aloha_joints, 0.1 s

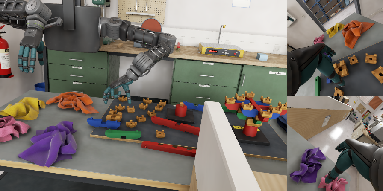R joints 102 17 -92 81 -113 78 -113, 636 5 304, 0 0 -100, 100 0 0, 96, tips 15 -12 123, 21 106 124, 4 106 125, -13 107 122. L joints 58 73 -68 102 114 -66 -69, 459 309 112, 0 0 -100, -4 100 0, 96, tips 15 9 124, 24 -103 125, 6 -103 125, -10 -40 66. Torso joints 337. Base. Camera 1573 373 549, -94 5 -34, 2 100 7
[1.013, 1.279, -1.195, 1.787, 1.986, -1.159, -1.205, 1.00, 0.015, 0.009, 0.124, 0.024, -0.103, 0.125, 0.006, -0.103, 0.125, -0.010, -0.040, 0.066, 1.775, 0.295, -1.606, 1.418, -1.971, 1.353, -1.968, 1.00, 0.015, -0.012, 0.123, 0.021, 0.106, 0.124, 0.004, 0.106, 0.125, -0.013, 0.107, 0.122, 0.337, 0.000, 0.000, 0.000]

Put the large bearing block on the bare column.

[1.035, 1.176, -1.249, 1.679, 1.990, -1.215, -1.351, 1.00, 0.015, 0.009, 0.124, 0.024, -0.103, 0.125, 0.006, -0.103, 0.126, -0.010, -0.040, 0.066, 1.774, 0.296, -1.606, 1.420, -1.972, 1.352, -1.966, 1.00, 0.015, -0.012, 0.123, 0.021, 0.106, 0.124, 0.004, 0.106, 0.125, -0.013, 0.107, 0.122, 0.338, 0.000, 0.000, 0.000]
